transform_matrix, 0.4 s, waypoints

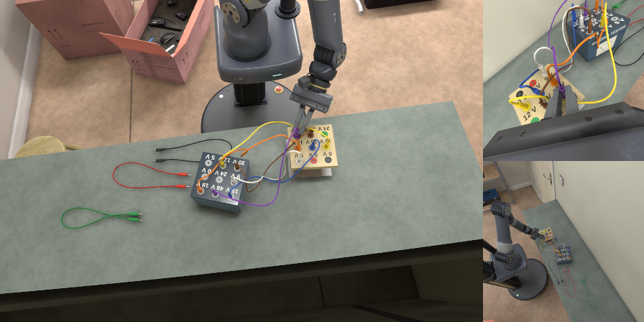R 401 122 126, 65 -41 -64, -54 -84 -1, 10. Base. Camera 811 -22 968, -36 -4 -93, 9 99 -8
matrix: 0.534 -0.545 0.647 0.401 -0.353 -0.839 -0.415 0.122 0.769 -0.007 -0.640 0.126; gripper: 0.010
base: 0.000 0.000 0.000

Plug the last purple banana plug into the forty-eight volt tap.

matrix: 0.540 -0.546 0.641 0.400 -0.354 -0.838 -0.415 0.121 0.764 -0.003 -0.646 0.114; gripper: 0.000
base: 0.000 0.000 -0.001
